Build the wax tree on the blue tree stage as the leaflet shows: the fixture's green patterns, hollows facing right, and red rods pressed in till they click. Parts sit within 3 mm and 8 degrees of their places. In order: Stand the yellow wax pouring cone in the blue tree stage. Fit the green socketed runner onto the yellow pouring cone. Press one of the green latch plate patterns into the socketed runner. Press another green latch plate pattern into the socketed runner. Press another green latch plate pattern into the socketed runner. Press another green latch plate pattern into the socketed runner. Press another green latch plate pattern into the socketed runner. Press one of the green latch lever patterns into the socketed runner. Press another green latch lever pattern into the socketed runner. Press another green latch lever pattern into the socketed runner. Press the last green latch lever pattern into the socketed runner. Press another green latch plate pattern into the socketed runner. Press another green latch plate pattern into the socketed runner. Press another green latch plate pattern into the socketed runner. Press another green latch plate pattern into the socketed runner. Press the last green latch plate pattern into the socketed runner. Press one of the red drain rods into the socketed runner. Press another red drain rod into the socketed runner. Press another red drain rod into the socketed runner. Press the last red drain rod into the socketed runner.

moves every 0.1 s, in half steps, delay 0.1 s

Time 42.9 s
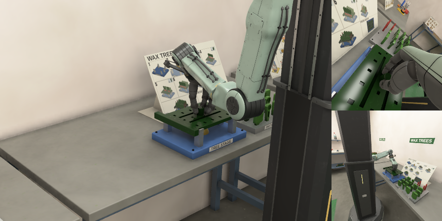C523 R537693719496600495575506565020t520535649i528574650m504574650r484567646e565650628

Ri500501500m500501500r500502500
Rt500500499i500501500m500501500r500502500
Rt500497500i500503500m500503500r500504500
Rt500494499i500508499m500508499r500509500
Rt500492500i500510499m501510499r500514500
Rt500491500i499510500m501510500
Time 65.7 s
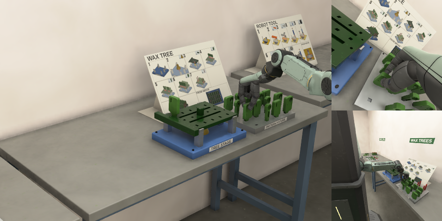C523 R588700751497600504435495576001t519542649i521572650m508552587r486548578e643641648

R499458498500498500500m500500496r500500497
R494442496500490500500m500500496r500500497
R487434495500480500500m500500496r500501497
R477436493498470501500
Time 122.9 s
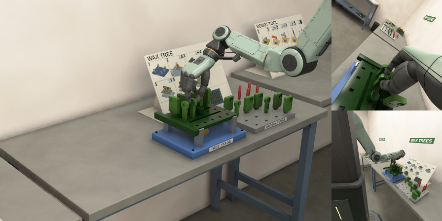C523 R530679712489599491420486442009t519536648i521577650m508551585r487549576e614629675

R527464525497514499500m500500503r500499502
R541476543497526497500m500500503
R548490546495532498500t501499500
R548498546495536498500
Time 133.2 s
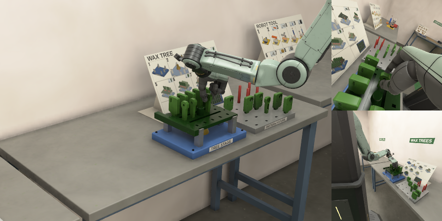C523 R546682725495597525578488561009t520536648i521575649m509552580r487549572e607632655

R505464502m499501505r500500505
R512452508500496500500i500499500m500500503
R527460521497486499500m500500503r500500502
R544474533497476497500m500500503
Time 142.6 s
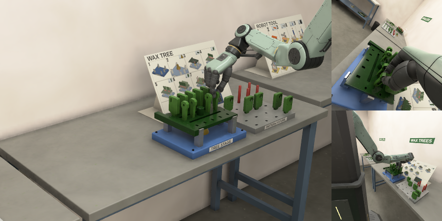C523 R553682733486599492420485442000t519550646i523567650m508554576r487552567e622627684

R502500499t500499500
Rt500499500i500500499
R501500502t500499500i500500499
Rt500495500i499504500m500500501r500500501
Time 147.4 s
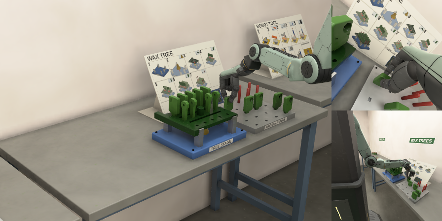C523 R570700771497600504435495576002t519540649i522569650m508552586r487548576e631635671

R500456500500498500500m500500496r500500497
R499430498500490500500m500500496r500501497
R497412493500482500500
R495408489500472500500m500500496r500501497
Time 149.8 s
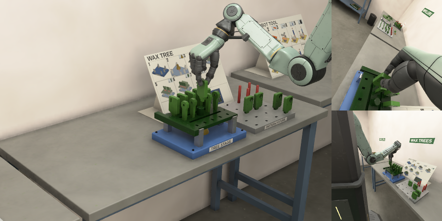C523 R537660701496600498415495448002t519540648i522569651m508554576r487552567e619634665

R487568471498482501500
R493560485
R498542495
R502522499
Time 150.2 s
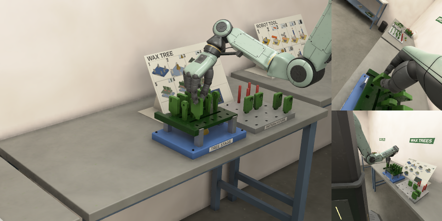C523 R533674693496600497423495436002t519540648i522569651m508554576r487552567e618634663

hold
R500498500
hold
hold
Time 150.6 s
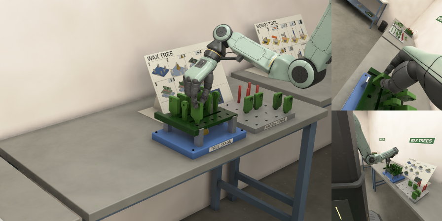C523 R533677693496600496423495437002t519540648i522569651m508554576r487552567e619635662

Rt503510497
R500502500503502501500
R501506497503506503500
R500512496
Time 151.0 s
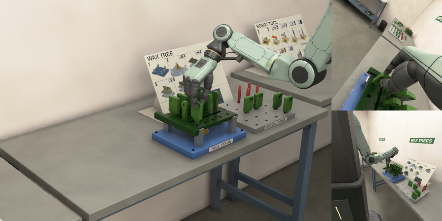C523 R533677693495600498422495437002t520540648i522569651m508554576r487552567e619635662

R501514497
R502512499500502500500
hold
hold
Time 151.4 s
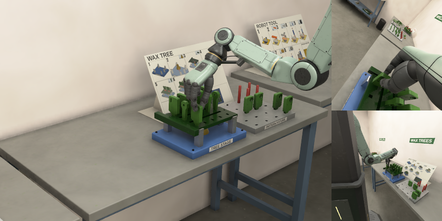C523 R533680693495600498421495439002t521540648i522569651m508554576r487552567e621636660

R500500500
R500500500
R500502500t502517494i502482493m500499501r500499502
R500504500t503527490i504473488
R500508500t504529489i506471487m500500501r500500501
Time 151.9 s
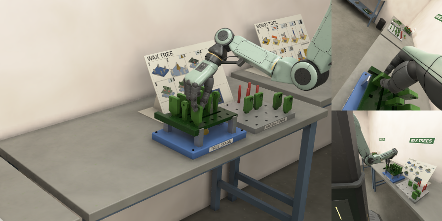C523 R533680693495600498421495439002t520540648i522569650m508554576r487552567e621636660

R500512500r500500499
R500514500i504471486m500501499
R502520499
R502522499
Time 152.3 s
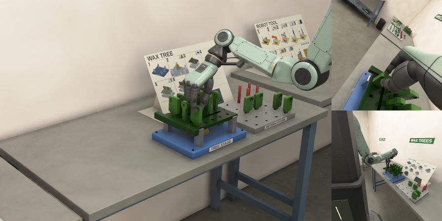C523 R533681693494600498421494439001t520541648i522568650m508554576r487551568e621636660

hold
Rt503529489
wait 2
R499514498t501515495i502484494
R499508498t501500500i500499500
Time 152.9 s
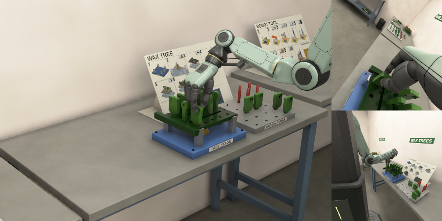C523 R533681693494600498421494439001t520541648i522568650m508554576r487551568e621636660

R500504500t500499500i500501500
R500500500
Rt500500499
R500496500t500499500i500501500
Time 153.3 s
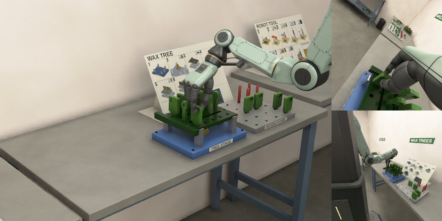C523 R533681693495600498421495439005t520539648i522571650m508554576r487551568e621636660

R500492500t500496500i499505500m500500501r500500501
R500486500t500494500i499508499m500501504r500498506
R503472503t500496500i499506499m500498508r500499506
R509458511500502500500t500499500i499502500m499498509r500499507
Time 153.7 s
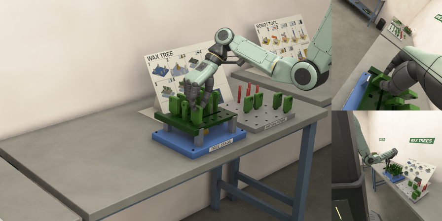C523 R533679693495600498421495439012t520534648i521576650m509555578r487550571e621636660

R525462535500510500500t500501501m499499507r500499506
R540474554500520500500m500500503r500499505
R549486564499528498500m500500503r500499503
R548492566499534498500t500501500
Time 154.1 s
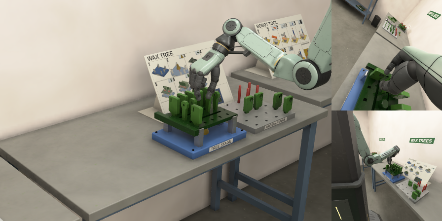C523 R540671702494600499415494448012t520534649i521577650m508553586r487549579e623636662

R548498566500536500500m500500502r500500501
R547504564500536500500m500500502
R547506564502536499500
R548506566501536497500
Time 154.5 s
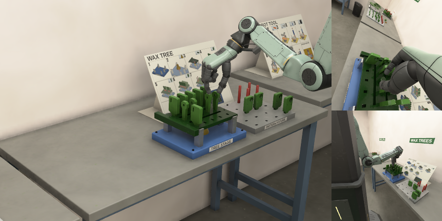C523 R551671717494600500404494474011t520535649i521577650m508552589r487549580e629637662

R550506565499534498500
R547506564500536500500
R547506564502536499500
R548504566502536499500
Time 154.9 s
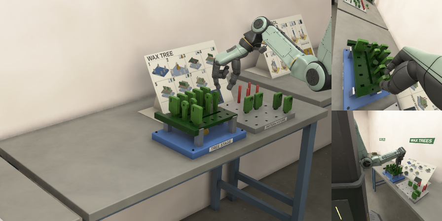C523 R561672731494600500400494501011t520535649i521577650m508552590r487549580e633638662

R547504564502536499500
R547506564502536499500
R547506564502536499500
R548506566502536499500
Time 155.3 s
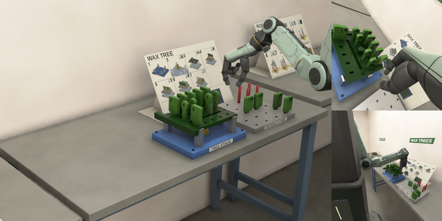C523 R572673746495600502404494529011t520535649i521577650m508552590r487549580e636638663

R547510564500534500500
R547516564500536500500
R543526562502536499500
R539534557502536499500
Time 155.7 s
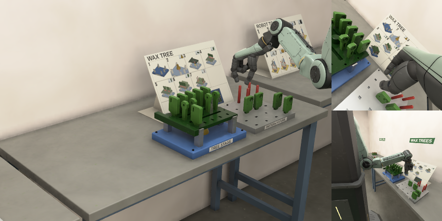C523 R583676760495600502416494554011t520535649i521577650m508552590r487549580e638637666

R536550550502536499500
R530562541502532499500
R520570528502524499500
R509572516504514498500
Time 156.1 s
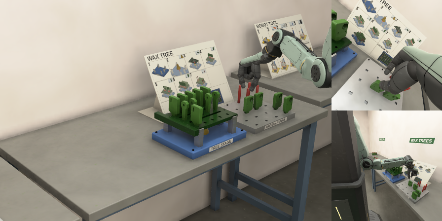C523 R591690771496600503433495574011t520535649i521577650m508552590r487549580e639637667

R502560505
R499544498
R497522499
R499508498500500500500
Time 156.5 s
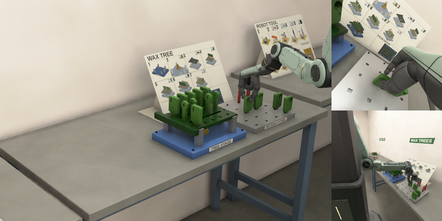C523 R591700772496600504435495576011t520535649i521577650m508552590r487549580e639637667

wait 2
Rt500502500i500498500
R502498499t500506500i501495500
hold
Rt500505500i501495500
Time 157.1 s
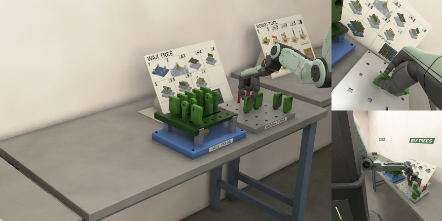C523 R591700772496600504435495576007t520537649i521575650m508552590r487549580e639637667

Rt500505500i500495500
Rt500502499i500499499
Rt500505498i500495498m500500498r500500499
Rt501509497i502492497m500499496r500500496
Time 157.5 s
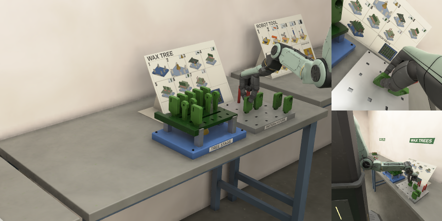C523 R592700772496600504435495576002t520541649i521572651m508552590r487549580e639637667

R500500500t501510497i502490497
R500496500m500500496r500500496
R500478500m500500496r500500497
R499458498500498500500m500500496r500500497
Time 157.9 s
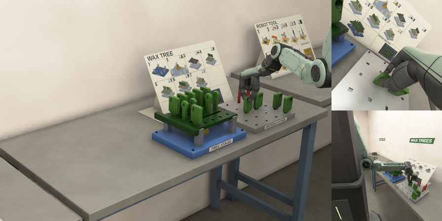C523 R592699772496600504435495576001t520542648i522571650m508552585r487549575e639637667

R493434490500490500500m500500496r500500497
R487416482500482500500m500500496r500501497
R480418472500474500500
R474428461497466499500m500500497r500501497
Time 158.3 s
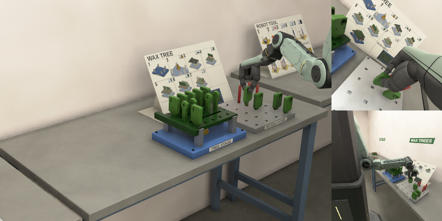C523 R590686770496600505430494571001t520542648i522571650m508552580r487549572e639637666

R467440451497462499500
R460448446498462501500m500501498r500501498
R457456440498464501500
R456462437498462501500m500502498r500502499
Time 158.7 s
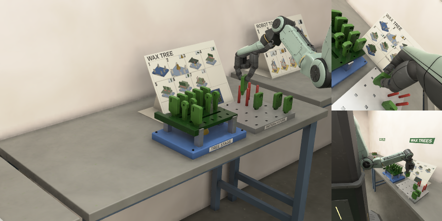C523 R583672760495600504413494550001t520542648i522571650m508552577r487550569e638637667

R454470433497462499500
R451474432497462499500
R450474433498462501500
R452474434498464501500
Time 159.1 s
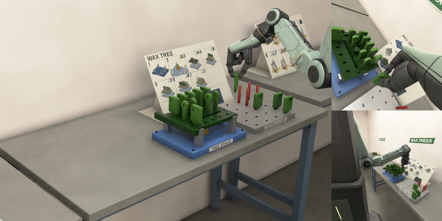C523 R573665745495600502403495523002t520542648i522571650m508554575r487552568e636637666

R451474432498464501500
R451474432498462501500
R451474432498462501500
R451476432497462499500
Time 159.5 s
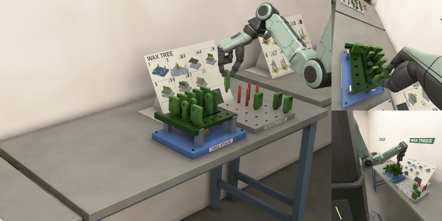C523 R562659730495600501400495496002t520542648i522571650m508554575r487552568e632637666

R451478430497462499500
R451484430496464502500
R451498430496464502500
R452514434498462501500
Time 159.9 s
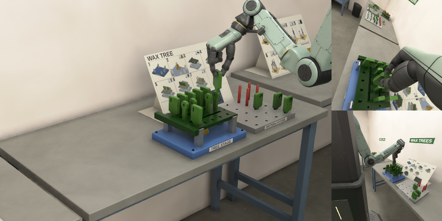C523 R551654715495600499405495468002t520542648i522571650m508554575r487552568e626635667

R458536442498462501500
R468558453498466501500
R480572470498474501500
R489574485498482501500
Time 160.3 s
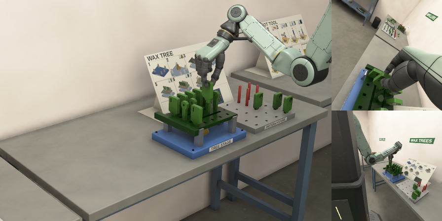C523 R542662702496600497418495443002t520542648i522571650m508554575r487552568e621634665

R495560494
R499542498
R502522499
hold
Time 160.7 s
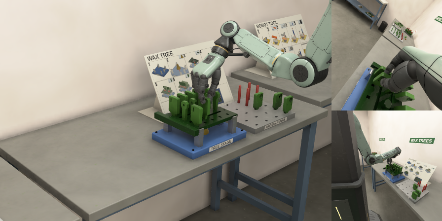C523 R541676700496600496423494437002t520542648i522571650m508554575r487552568e621635664

hold
hold
R502504499501502502500
R504510498502504504500t502509497
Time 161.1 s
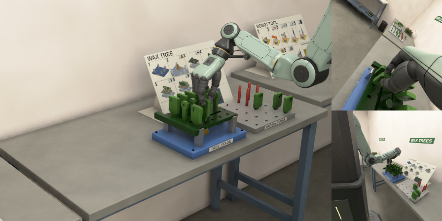C523 R541677700496600496423494437002t520542648i522571650m508554575r487552568e622635664

R502514499
R502514499
R500508500
hold
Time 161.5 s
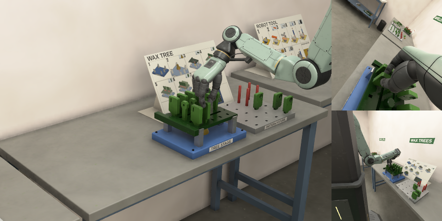C523 R541679700494600497422493438002t520542648i522571650m508554575r487552568e623636663

R500500500
hold
hold
hold
